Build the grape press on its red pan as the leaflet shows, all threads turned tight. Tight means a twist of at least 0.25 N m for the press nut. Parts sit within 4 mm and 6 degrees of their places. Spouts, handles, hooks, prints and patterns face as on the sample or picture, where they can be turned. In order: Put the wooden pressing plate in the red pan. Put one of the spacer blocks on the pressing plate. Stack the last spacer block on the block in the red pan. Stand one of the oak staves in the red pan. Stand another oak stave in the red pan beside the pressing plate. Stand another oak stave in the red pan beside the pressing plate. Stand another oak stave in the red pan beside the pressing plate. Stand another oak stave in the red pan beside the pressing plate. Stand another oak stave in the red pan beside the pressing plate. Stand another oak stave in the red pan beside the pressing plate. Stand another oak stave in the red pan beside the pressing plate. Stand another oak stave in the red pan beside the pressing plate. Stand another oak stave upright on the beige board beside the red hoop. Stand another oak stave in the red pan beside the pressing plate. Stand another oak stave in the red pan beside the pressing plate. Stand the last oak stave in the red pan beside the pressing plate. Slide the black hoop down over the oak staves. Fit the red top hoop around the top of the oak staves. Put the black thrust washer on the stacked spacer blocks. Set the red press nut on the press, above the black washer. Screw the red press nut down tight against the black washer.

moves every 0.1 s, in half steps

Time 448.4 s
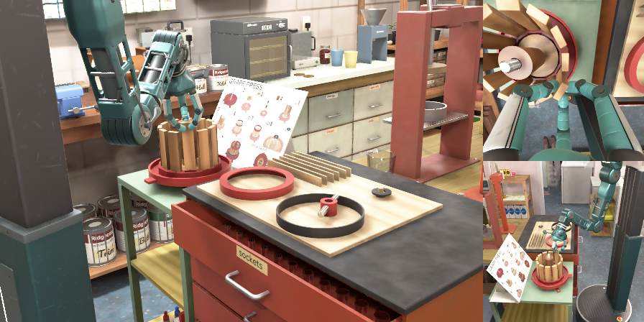C518 R467587607513599507510505401012t500483653i511506650m489506651e443565532

R501502501i498490497m502490496
R500506503499500499500i498491497m502490496
R500508503t500517491i498491497m502490497
R500510503i498491497m502490497
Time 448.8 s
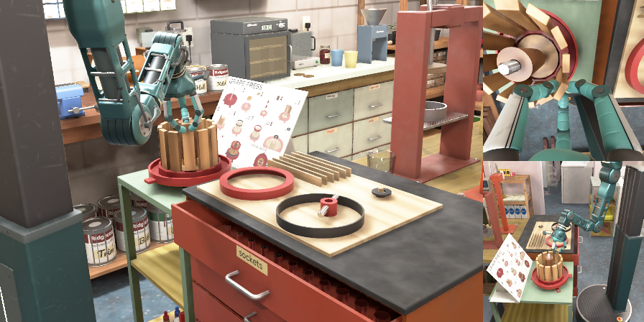C518 R467588607514599506510505401012t500483653i511506650m489506650e443565532

R499510501500498500500i498490497m503490497
R500510500i498490497m503490497
R500510500i498490497m503490497
R500510500i498490497m503490497
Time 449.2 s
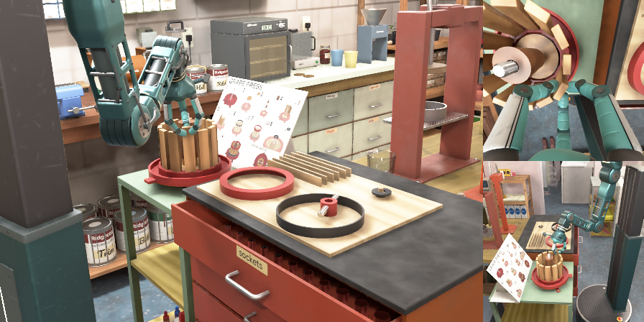C518 R467590608513599506511505401012t500483653i511506650m489506650e443565532

R500510500i498490497m503490497
R500510500i498490497m503490497
R500510500i498490497m503490497
R500510500i498490497m503490496
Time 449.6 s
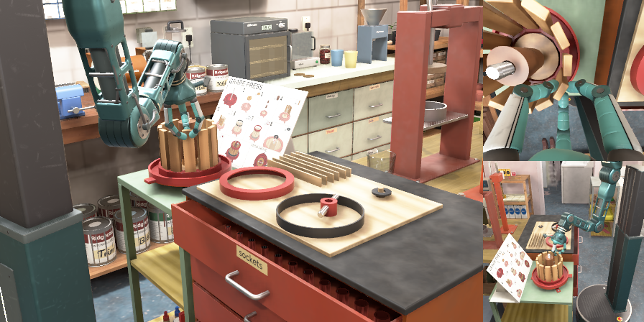C518 R467593608513599506511505401012t500483653i511506650m489506651e443565531

Ri498490497m503490496
R500502500i498490497m502490496
Ri498490497m502490497
Ri498490497m502490497
Ri498491497m503490497
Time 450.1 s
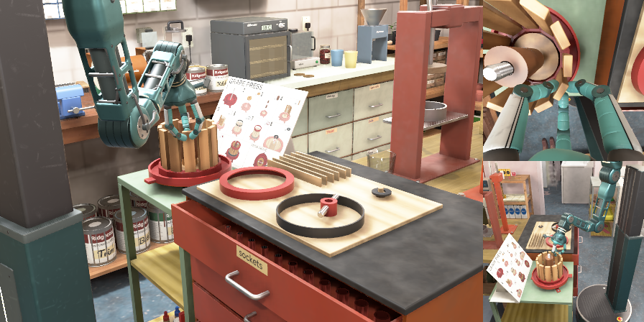C518 R467593608513599506511505401012t500483653i511506650m489506650e442565530

R499502499t500509496i499495499m502495499
Rt500499500i499500500m500500499
R500502500i501500500m499501500
Rt500499500i502501500m498501500
Rt500499499i503501500m498501500
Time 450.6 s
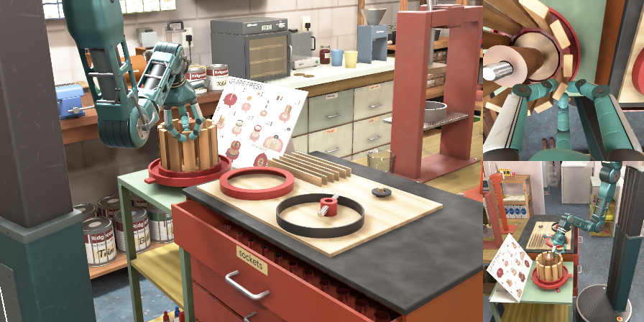C518 R467594608513599506511505401015t500480653i512507650m488507650e442566530

Rt500498499i503502500m497502500
R500490500t500497499i504502500m496502500
R500470500i502501500
R506454492501508501500t500499500i503502501m497502501
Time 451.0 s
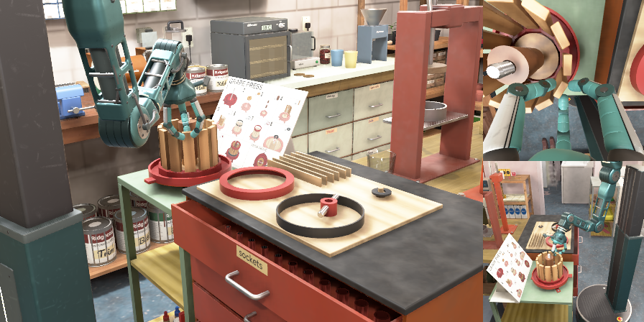C518 R467591608513599506511505401022t500477652i516509650m484509650e443565531

R517446480500518503500i503502502m497502502
R532458458501524504500i503502502
R551486435501528504500m498501501
R562510417501530504500
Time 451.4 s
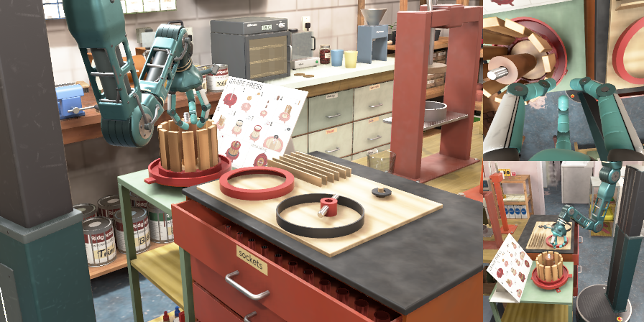C518 R474583599512599505495506400027t500477652i519511652m481511652e444566529

R567516413501530504500i501501500m499501500
R567516413501528504500
R565516414501528504500
R564516415500530503500
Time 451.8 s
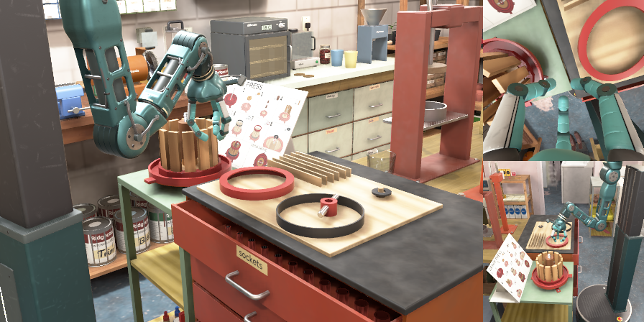C518 R488586580509600505473507404029t500477652i520511652m480511652e442567519

R564518415500530503500
R565518414500530503500
R567516413500530503500
R565516414498528504500
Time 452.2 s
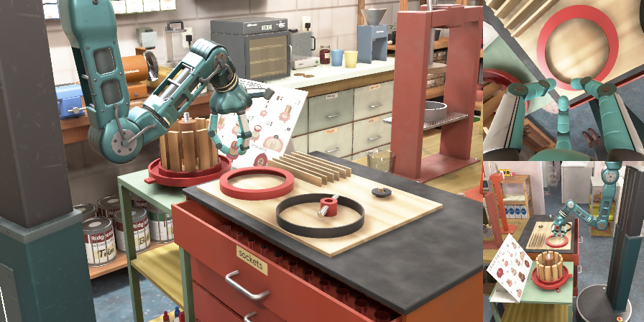C518 R502590561507600504452507413029t500477652i520511652m480511652e441568514

R566516415498528504500
R566516415499530501500
R565516414499530501500
R565514414497530503500
